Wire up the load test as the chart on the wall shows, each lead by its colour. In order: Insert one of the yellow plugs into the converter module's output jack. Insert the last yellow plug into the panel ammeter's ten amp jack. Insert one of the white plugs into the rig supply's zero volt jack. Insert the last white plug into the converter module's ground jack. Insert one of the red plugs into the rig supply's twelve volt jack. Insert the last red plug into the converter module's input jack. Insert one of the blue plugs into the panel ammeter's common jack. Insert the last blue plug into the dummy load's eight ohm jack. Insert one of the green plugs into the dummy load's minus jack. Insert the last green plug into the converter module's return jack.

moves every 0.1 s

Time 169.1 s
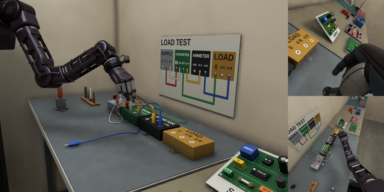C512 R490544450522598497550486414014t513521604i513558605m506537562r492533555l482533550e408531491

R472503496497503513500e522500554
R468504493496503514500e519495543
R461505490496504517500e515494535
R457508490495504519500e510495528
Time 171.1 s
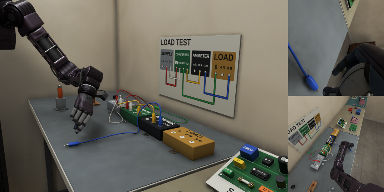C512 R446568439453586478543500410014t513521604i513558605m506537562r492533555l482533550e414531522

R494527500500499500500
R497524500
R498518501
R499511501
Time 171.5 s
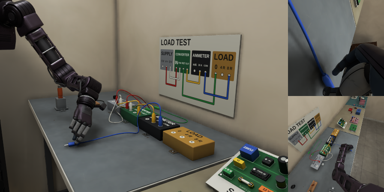C512 R445577438454586478543500410014t513521604i513558605m506537562r492533555l482533550e411533520

R499505501
hold
hold
Rt500504500i500495500
hold
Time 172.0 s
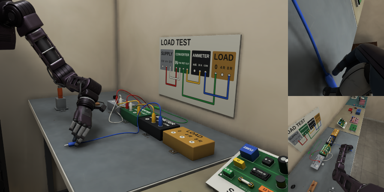C512 R445578438454586478543500410013t513522604i513557605m506537562r492533555l482533550e410534520

Rt500504500i500495500
Rt500504500i500497500
Rt500502499i501496499
Rt500507498i501491497m500500498r500501498l501500499
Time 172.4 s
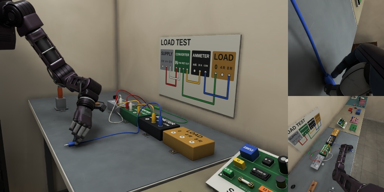C512 R445578438454586478543500410005t513527604i513551605m506537562r492533555l482533550e410534520

Rt500501500i501497500m499500500r500501500l501500500
R499500502t500506499i501494499m500500499r500500499l500500499
R498501502t501512496i502489496m500500497r500500498l500500498
R498502503i502488495m500500497
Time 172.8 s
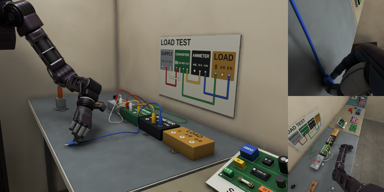C512 R445578439454586478543500410002t513528604i514548605m505537561r492534554l482533549e410534520

R498502503t501507498i501492497m500500497r500500498l501500498
R498503504t501504499i501494498m500500497r500500498l501501498
R497503504t501503499i501495498r500500498
Rt501502499i501495498m500500497r499500498l500500498
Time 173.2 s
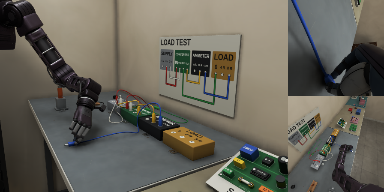C512 R444578439454586477543500410001t513530603i513549605m505537556r492534551l483533546e410534521

Rt501501500i501496499r499500498l500500498
Rt501505499i501492498
Rt501510497i502487495m500500499r500501498l500501499
Rt501511497i502486495m500500499l500501499
R499500501500500500500t501509497i502488496
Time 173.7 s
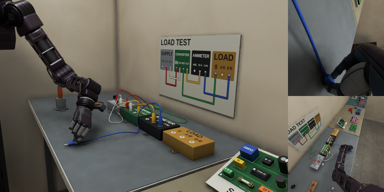C512 R444578439454586477543499410000t513530603i513549605m505537554r492534549l482534544e410534521

Rt502509497m500501499r500501499l500501499
R499500501
Ri502488495r500501499
R499499501
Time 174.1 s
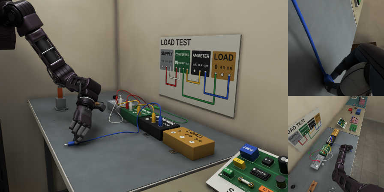C512 R444578439454586477543499410001t513530604i513548605m506538553r492535548l482535543e410534521

hold
hold
Rt501512496i502488496
Rt500509497i501492497
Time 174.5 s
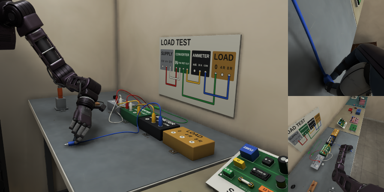C512 R444578439454586477543500410001t514529604i514548604m506538553r492536547l482535543e410534521

Rt500502499i500498499
Rt500499500i500501500
Rt500499500
R499500501
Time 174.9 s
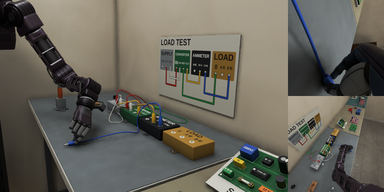C512 R444578439454586477543500410004t513528604i513549605m506538553r492536547l482535543e410534521

R499503501
R499505501t500501500m500498509r500498508l501498507
R498504501t500507498i501493498m500498508r500498507l501498506
Rt501514496i502488496m500499503r500500503l500499502
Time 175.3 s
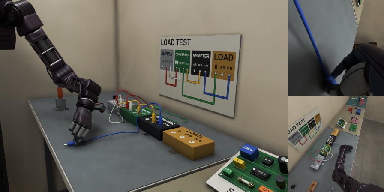C512 R444579440454586477543499410003t513527604i513549605m506536560r492534553l482533548e409534521

Rm500500497r500500498l500500498
Rt502514496i502487495m500500497
Rm500500497r500500498l501501498
Rr500500498
Rt502513495m500500497r500500498l500500498
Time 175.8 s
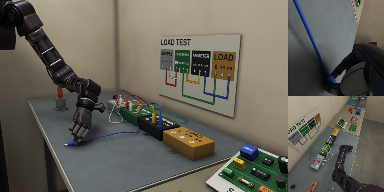C512 R444579440454586477543499410001t513529604i513549605m506536556r492534550l483534545e409534521

hold
Rr500501498l500500498
R499493501m500501499
R500480500
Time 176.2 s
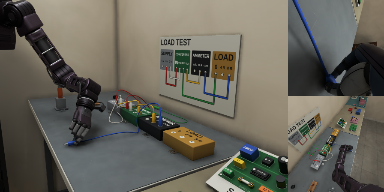C512 R444579440454586477543500410001t513529604i513549605m506537554r492535548l482534543e409534521

R502465498t502511497i502489496m500501499r499501499l500501499
R503455497t501506499i501494498
R506449494t501504499i501495498l500501500
R510449491500500501500t501506498e528480496
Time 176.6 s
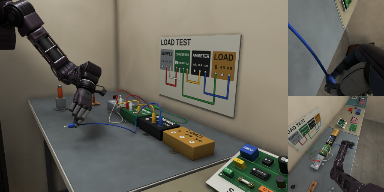C512 R446560438454586477543500410003t513528604i513549605m506538553r491535547l482535543e414531522

R514452485t501506498l500500501e534474491
R518457481m500500501r500500501e534472485
R520464479t501505499e532470482
R519474479e525473481
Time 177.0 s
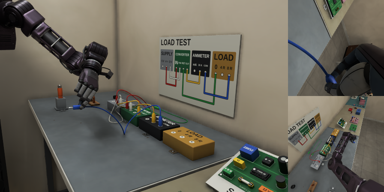C512 R454544430453586478543500410003t513528604i514549605m506538554r491535548l482535544e428520517

R514485485
hold
hold
hold
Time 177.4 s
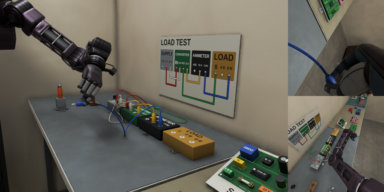C512 R457542427453585478543500410003t513528604i514549605m506538554r491535548l482535544e431515513

hold
hold
hold
R499499501 B497498502
B491492509
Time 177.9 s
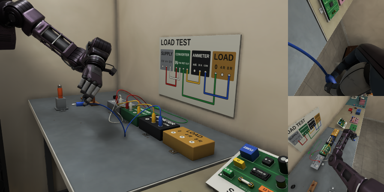C512 R457541427453585477544500410003t513528604i514549605m506538554r491535548l482535544e431516513

B482484517
B473476526
B464468533
B458462539
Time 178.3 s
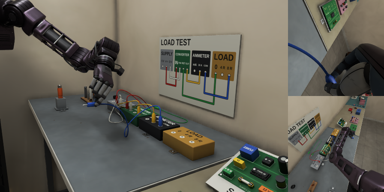C512 R468541424455585474550500413003t513528604i514549605m506538554r491535548l482535544e436515508

B454459544
Rt501506498 B452456547
B451454548
B452455546
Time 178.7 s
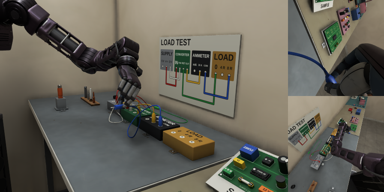C512 R489541418459586469561500421003t513528604i514549605m506538554r491535548l482535544e447516498

B455459544
B459463539
B465468534
B472475527
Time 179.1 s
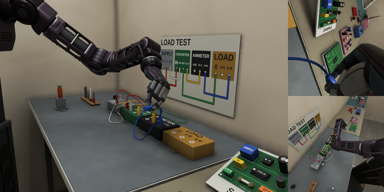C512 R509542416463586464570500428003t513528604i514549605m506538554r491535548l482535544e458516490

B480483519
B488490511
hold
hold
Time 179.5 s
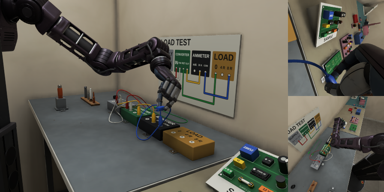C512 R515542416464586463572500431003t513528604i514549605m506538554r491535548l482535544e461516489

hold
hold
hold
R500500500504499497500t501508498i501494499
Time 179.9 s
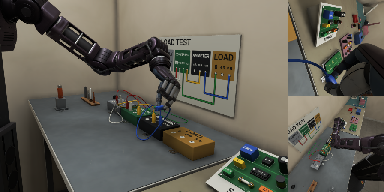C512 R515542416464586462572500431003t513528604i514549605m506538554r491535548l482535544e461516488

R500499500507498493500t501510497i501491498
R501498500511498489500i501491497m500500499r500501499
R503498500513497487500t501510497i502489496l500500499
R505499500515497486500t501511497i502489496
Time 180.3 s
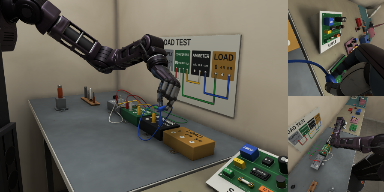C512 R517542417477594474574500433002t513529604i513549605m506538553r491536548l481535543e463513489

R507500500515496487500r500500499
R508500500516496487500
R508500500515497487500
R509501501515497487500
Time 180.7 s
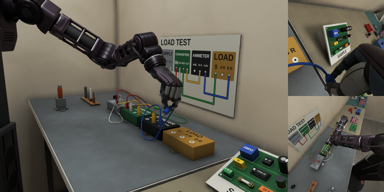C512 R520542417493599492578500437002t513529604i514549605m506538553r491536547l481535543e466509487

R509502501516497487500
R509503501516497487500
R509503500516497487500
R510503501515497488500e502503480
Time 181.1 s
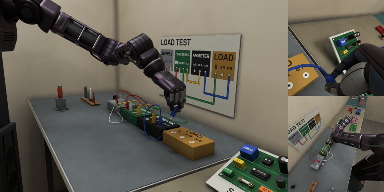C512 R525544418512598517580500441002t513529604i514549605m506538553r491536547l481535543e470505482

R510504501515496489500e486530470
R509506501515496489500e473546460
R508507500516497489500t502513496i502488496e469544456
R509508500517497489500t502515494i503485494e471532457
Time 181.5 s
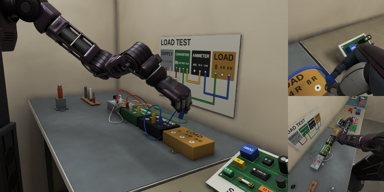C512 R530545419525589538583500445002t513529604i514549605m506538553r491536547l481535543e462519468

R509510501517497489500t502517493i503483493e475522460
R509511501517497489500t502519492i502480491e479515464
R509512501517497489500t503521491i501477489e482509467
R508515501518497489500t505522490i500476487e485505467
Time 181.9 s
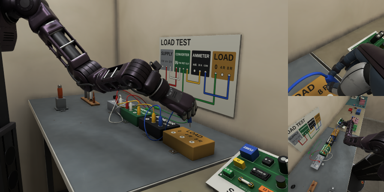C512 R535549419535573559586500449000t510531603i517549605m506538553r491536547l481535543e454526453

R507517501518497489500t507522490i501476488e488500468
R505520501515498491500t508522490i503477488e492497471
R504521501511499493500e496493476
R501516501507499496500e499494483
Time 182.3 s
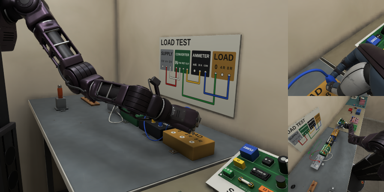C512 R538555420539556573588500452000t512530604i514549605m506538553r491536547l481535543e450525442

R499507501
Ri504479490
Rt501515494i502485494
Rt500510497i502490497
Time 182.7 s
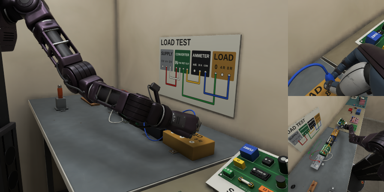C512 R538558420540552575588500453001t516530604i513549605m506538553r491536547l481535543e450524440

R499500501
hold
R499501501500501497500
R498503501500501492500
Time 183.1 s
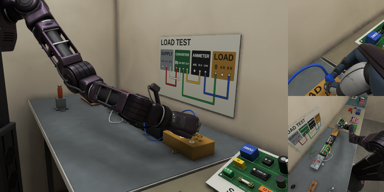C512 R538558420541551575588499453002t515529604i514549606m506538553r491536547l481535543e450524440

R496506501500500489500
R496507501500499489500
R497505501500500492500
hold
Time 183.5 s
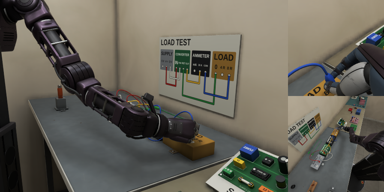C512 R538561420548545576587487453002t515529604i514549606m506538553r491536547l481535543e449524438

Rt499511496i501489496
hold
hold
hold
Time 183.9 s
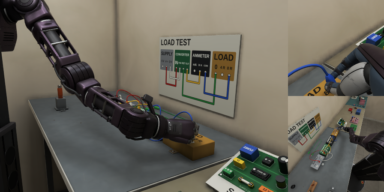C512 R538561420548545575587486452002t513529604i513549605m506538553r491536547l481535543e448524438

hold
hold
R498498502
hold
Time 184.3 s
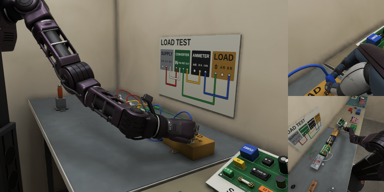C512 R538561420548545575587486452002t513529604i513549605m506538553r491536547l481535543e448524438

hold
hold
R499499501503500504500e499497494
R499499500505500507500
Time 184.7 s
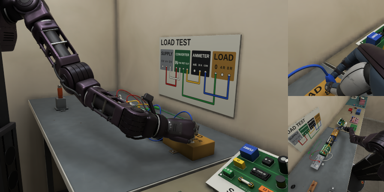C512 R538561420547544577587491452002t513529604i513549605m506538553r491536547l481535543e448524438

R499500500505500506500e499495490
R499501501
R499503501
R499503501
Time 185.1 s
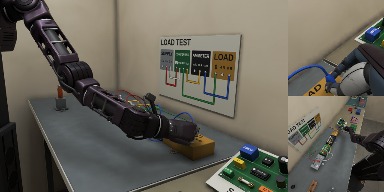C512 R538562420545544578588495452002t513529604i513549605m506538553r491536547l481535543e448523435

hold
hold
Ri502487495
Rt500510497i502489496
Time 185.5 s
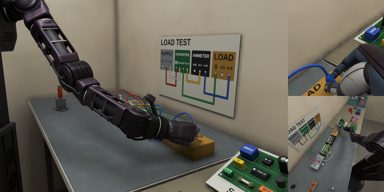C512 R538562420545543578588495452002t514529604i513549605m506538553r491536547l481535543e448523435

Rt500511496i502488495
Rt501515494i503484493e498500497
R498501502t501518493i503482492
R498502501t502520492i504480491
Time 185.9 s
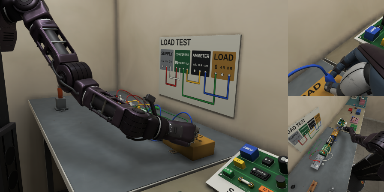C512 R537563420545544578588496452001t514529604i518548605m506538553r491536547l481535543e447523434

R499503501t501522490i502478489
R500502501t501524490i500477488e502494495
R499504502t501523490e501495495
R498504502e500497496
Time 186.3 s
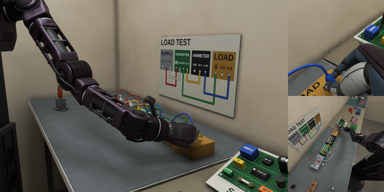C512 R538564420545543578588495452001t514529604i513548605m506538553r491536547l481535543e448522433

R499502502
hold
hold
R499500501t501518493i503483492
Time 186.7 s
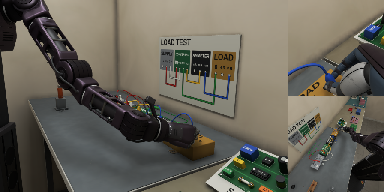C512 R538564420545543578588495452001t514529604i513548605m506538553r491536547l481535543e448521432

R499498501499500501500t500506498i501494498
R499496501495500503500t500499500i499501500e489508500
R499493502491500505500t499497500i497503500e485511499
R499492503487500508500i499502500e484509498
